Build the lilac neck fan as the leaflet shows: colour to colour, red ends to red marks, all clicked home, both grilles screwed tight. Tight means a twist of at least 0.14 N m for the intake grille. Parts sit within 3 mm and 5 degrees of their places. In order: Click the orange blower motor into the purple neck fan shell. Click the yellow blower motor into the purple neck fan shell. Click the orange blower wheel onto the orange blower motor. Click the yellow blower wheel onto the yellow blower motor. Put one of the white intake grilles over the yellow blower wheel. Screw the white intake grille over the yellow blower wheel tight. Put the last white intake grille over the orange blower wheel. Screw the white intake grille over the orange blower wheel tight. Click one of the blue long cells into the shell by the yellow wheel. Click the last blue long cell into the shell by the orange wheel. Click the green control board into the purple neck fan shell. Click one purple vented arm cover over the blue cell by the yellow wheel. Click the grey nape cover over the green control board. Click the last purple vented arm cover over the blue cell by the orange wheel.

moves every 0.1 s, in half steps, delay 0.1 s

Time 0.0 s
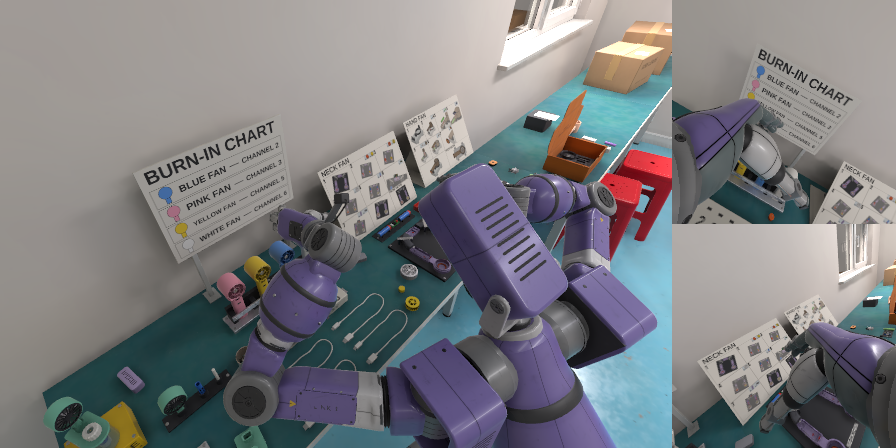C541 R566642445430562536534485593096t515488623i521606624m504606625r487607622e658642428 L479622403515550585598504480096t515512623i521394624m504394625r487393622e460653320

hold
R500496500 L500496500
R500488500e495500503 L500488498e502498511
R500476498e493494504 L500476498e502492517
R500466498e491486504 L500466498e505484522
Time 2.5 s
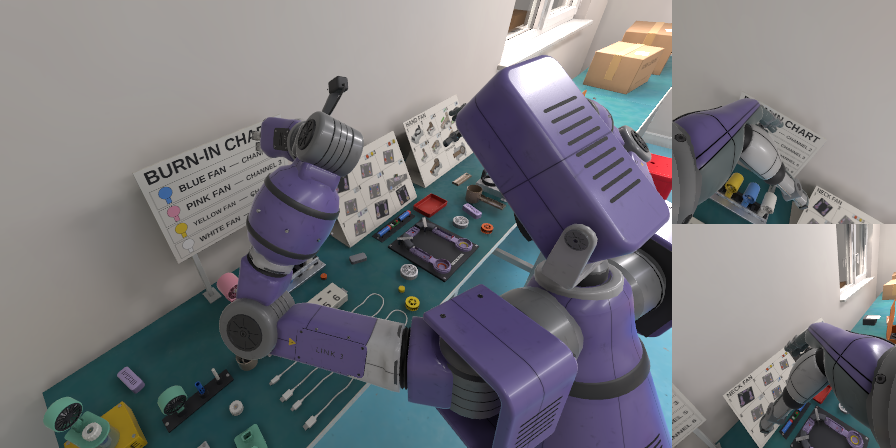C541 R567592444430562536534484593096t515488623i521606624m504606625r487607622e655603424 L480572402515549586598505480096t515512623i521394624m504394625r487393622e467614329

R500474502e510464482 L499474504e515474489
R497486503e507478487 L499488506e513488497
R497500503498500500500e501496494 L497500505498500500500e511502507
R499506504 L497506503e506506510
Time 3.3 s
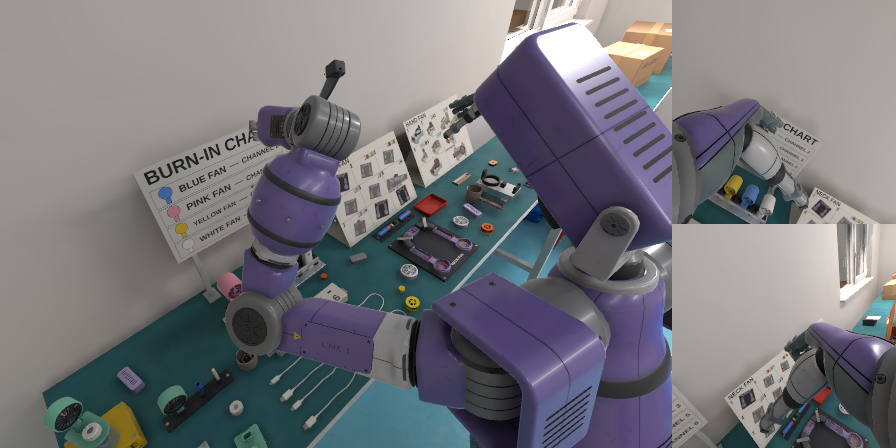C541 R566588445430562535534485593096t515488623i521606624m504606625r487607622e657597420 L479568403515549586598504480096t515512623i521394624m504394625r487393622e470611328

R497500497498500500500
R493508494494496501500
R484522488489490502500
R475536482483486502500 L500498500
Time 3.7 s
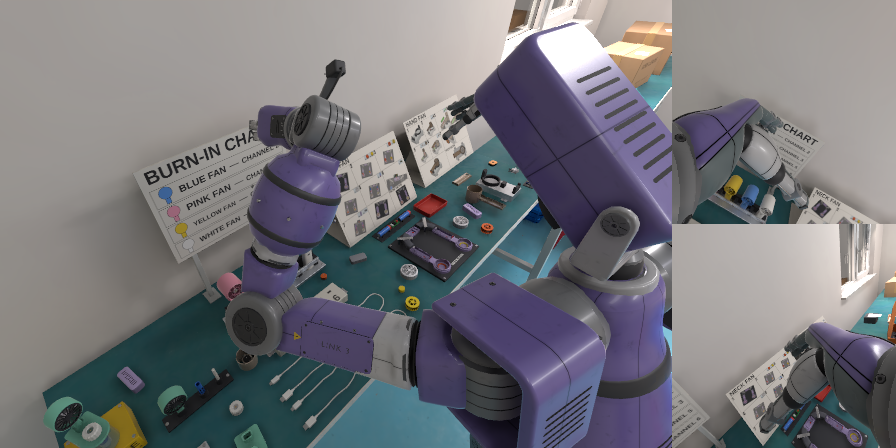C541 R565590445430563532532488594096t515488623i521606624m504606625r487607622e656597421 L479568403515549586598504480096t515512623i521394624m504394625r487393622e470611328

R468548472475480502500
R460558460464476506500e500520500
R457564449457472508500e504522499
R454570434448470512500e502530499
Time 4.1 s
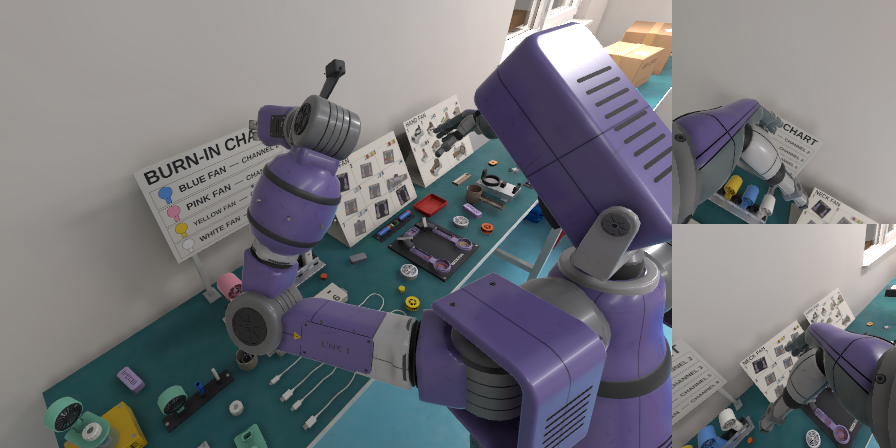C541 R558600437424565509518508598096t515488623i521606624m504606625r487607622e656601421 L479568404515549586598504480096t515512623i521394624m504394625r487393622e470611328

R455570422439468514500e500540500
R454560407430468518500e500542498
R458548398421470523500e501546494
R463530395412474527500e504548491
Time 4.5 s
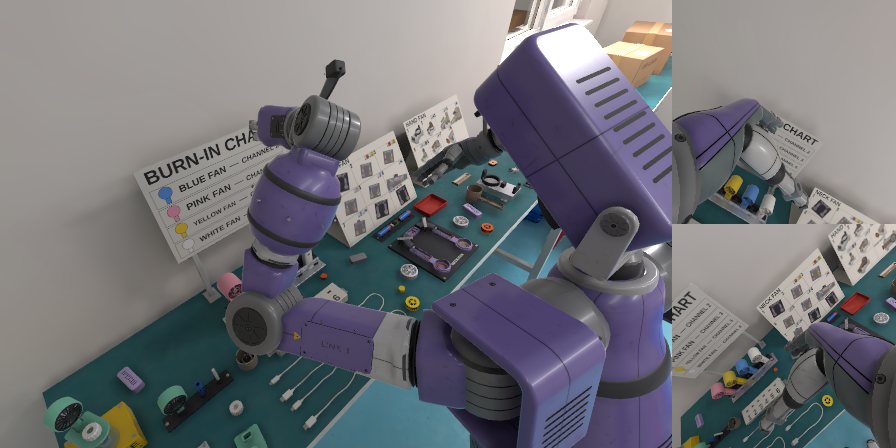C541 R549612422421553471497545589096t515488623i521606624m504606625r487607622e656608421 L479568404515549586598504480096t515512623i521394624m504394625r487393622e470611328

R470512401403480529500e507552489
R475490414397488529500e507554487
R479472433388494531500e508558483
R482456463382502530500e508558481
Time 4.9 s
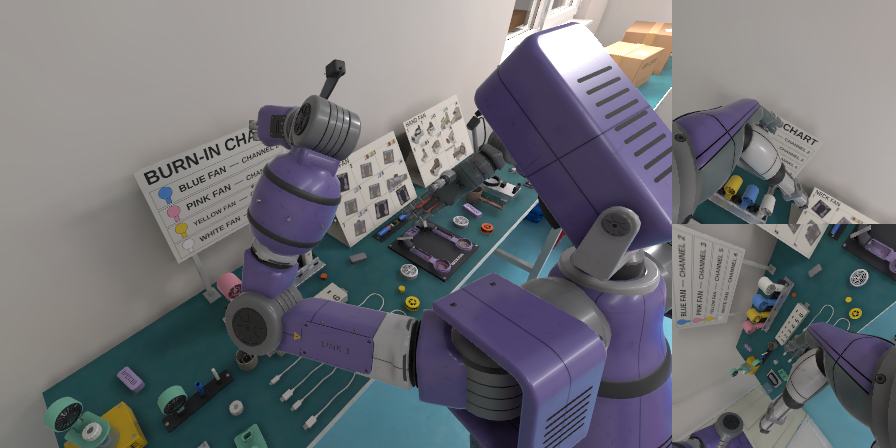C541 R542613400421505439473587542096t515488623i521606624m504606625r487607622e656618419 L479568404515549586598504480096t515512623i521394624m504394625r487393622e470611328

R479442495374510530500e503560480
R474434531374516528500e492558482
R472440565371522525500e486560480
R475468597368526520500e485562476
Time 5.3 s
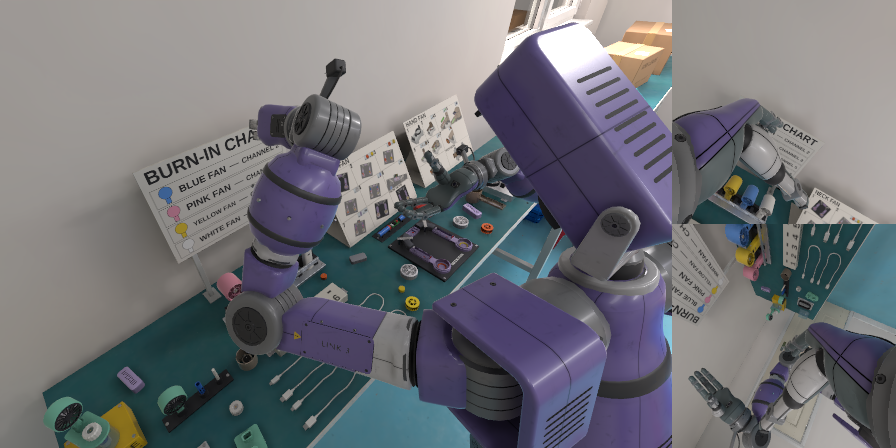C541 R538600399424444467454582467096t515488623i521606624m504606625r487607622e657630415 L479568403515549586598504480096t515512623i521394624m504394625r487393622e470610328

R480504621363530513500e486562472
R486548628370532504500e489560469
R491590627369532496500
R494624614373532491500
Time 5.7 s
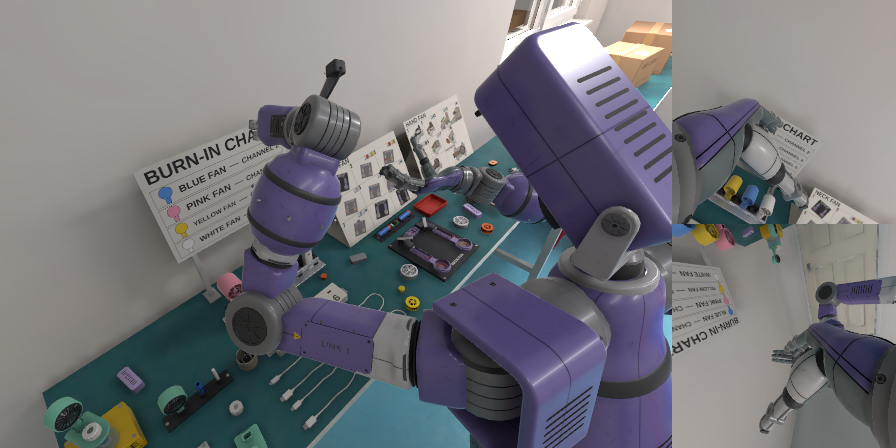C541 R534602427433445549434515427096t515488623i521606624m504606625r487607622e654641410 L479568404515549586598504480096t515512623i521394624m504394625r487393622e470610328

R500652588376528485500e490552463
R505668559385526481500e493550461
R510676527392522477500e495546462
R515674499399518476500e496540464
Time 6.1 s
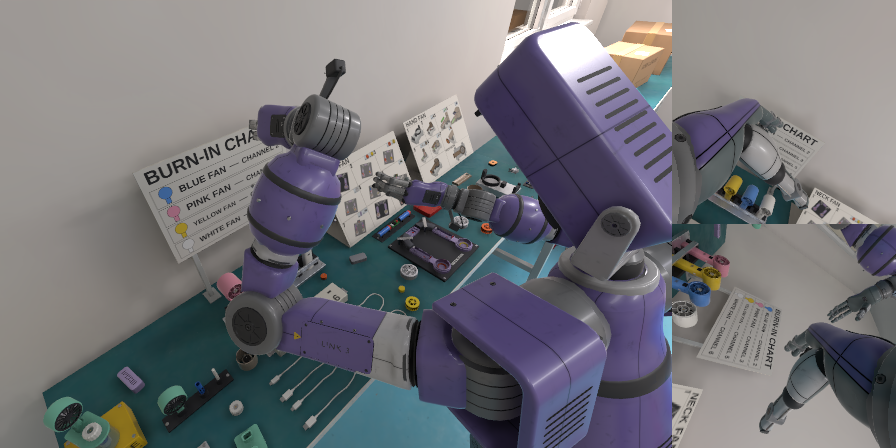C541 R534630444442502582422471445096t515488623i521606624m504606625r487607622e652652403 L479568403515549586598504480096t515512623i521394624m504394625r487393622e470610328

R516666475405514476500e496536464
R518644457417510476500e497530469
R519626447425506476500e499526471
R520604443437504479500e498520475
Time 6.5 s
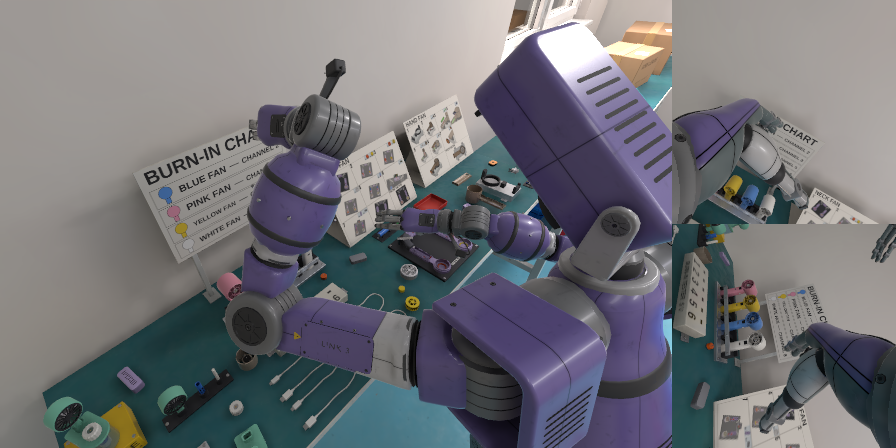C541 R539670438457567561411459483096t515488623i521606624m504606625r487607622e651659396 L479568403515549586598504480096t515512623i521394624m504394625r487393622e470610328

R517580444448502484500e499516479
R516564450458502486500e500514482
R511544462468500488500e499510487
R508526475479500493500
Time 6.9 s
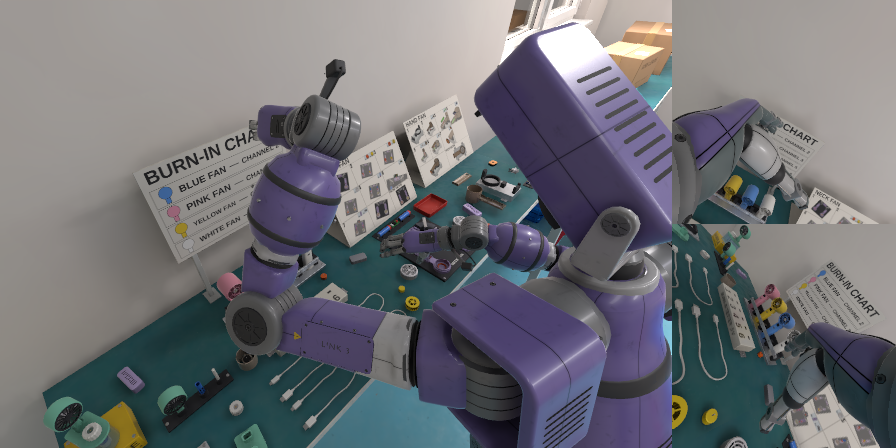C541 R542686428466586537407464496096t515488623i521606624m504606625r487607622e651663391 L479568404515549586598504480096t515512623i521394624m504394625r487393622e470611328

R505514487
R501506496496500499500
hold
R500498500
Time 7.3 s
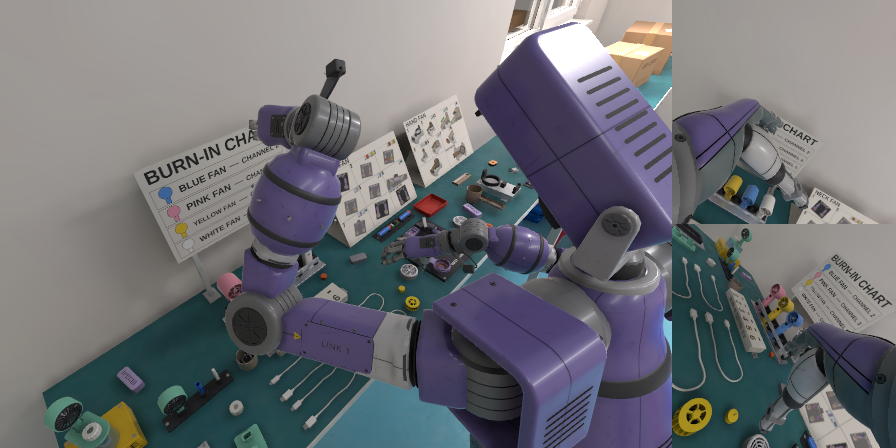C541 R543689424468591528406467500096t515488623i521606624m504606625r487607622e651664390 L479568403515549586598504480096t515512623i521394624m504394625r487393622e470610328

hold
L501510502495504503500
L506530510490510508500e492504473
L508554518487518513500e489512460
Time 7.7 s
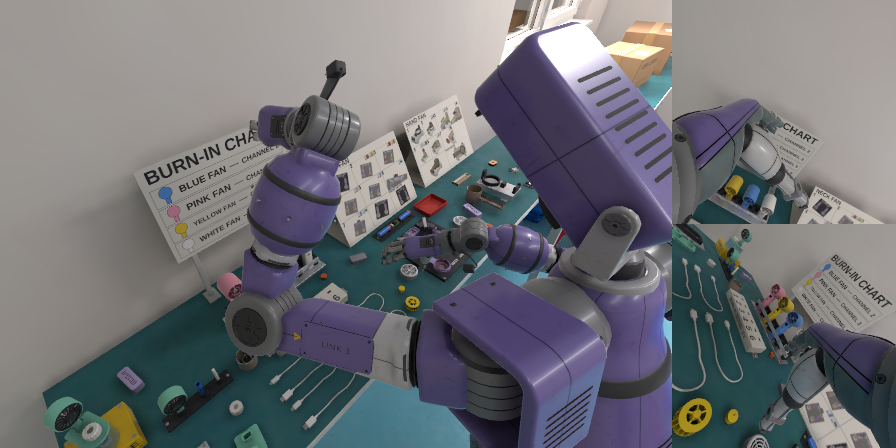C541 R543689424468591528406467500096t515488623i521606624m504606625r487607622e651664390 L480569404516551584597505478096t515512623i521394624m504394625r487393622e470611328

L510570521484524517500
L510580519481528518500
L511580515483530519500
L512584511483530519500
